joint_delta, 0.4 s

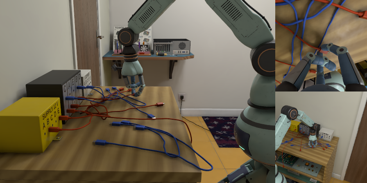R joints 18 26 97 -2 50 131, 444 -173 845, -9 -5 -99, -84 -53 10, 18, tips 0 28 101, 12 2 143, -11 2 143. Torso joints 185. Base. Camera 405 944 1160, 2 -96 -26, -100 -2 -1

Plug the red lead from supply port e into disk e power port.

R476476490479519370485t500500500i480499489m520499489 B500500500
